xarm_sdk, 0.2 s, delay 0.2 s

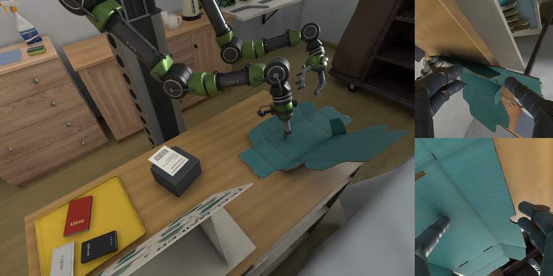R 613 110 858, -12 37 -92, -78 54 32, 92, tips 0 -55 146, 12 54 147, -12 54 146. L 603 344 886, 24 -76 -60, 71 56 -42, 56, tips 0 37 146, 12 -36 147, -12 -36 147. Base. Camera 867 -492 1430, -52 46 -72, 71 70 -8
right.set_servo_cartesian([613.2, 109.7, 857.8, 161.0, 12.9, -129.0])
right.set_gripper_position(618)
right.move_thumb(0.0, -55.0, 146.0)
right.move_index(11.5, 53.7, 146.9)
right.move_middle(-11.5, 53.9, 146.4)
left.set_servo_cartesian([603.1, 343.8, 886.3, -145.1, 42.7, 153.6])
left.set_gripper_position(376)
left.move_thumb(0.0, 36.9, 145.9)
left.move_index(11.5, -35.9, 146.9)
left.move_middle(-11.5, -36.1, 146.9)
base.move(0.0, 0.0, 0.0)

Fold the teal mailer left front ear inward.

right.set_servo_cartesian([610.7, 108.3, 846.9, 159.9, 12.4, -127.2])
right.set_gripper_position(647)
right.move_thumb(0.0, -59.0, 145.0)
right.move_index(11.5, 54.5, 146.8)
right.move_middle(-11.5, 54.3, 146.3)
left.set_servo_cartesian([697.6, 320.4, 887.8, -146.5, 38.8, 150.1])
left.set_gripper_position(374)
left.move_thumb(0.0, 37.1, 145.1)
left.move_index(11.5, -35.9, 147.4)
left.move_middle(-11.5, -35.9, 147.4)
base.move(0.1, 0.1, 0.0)
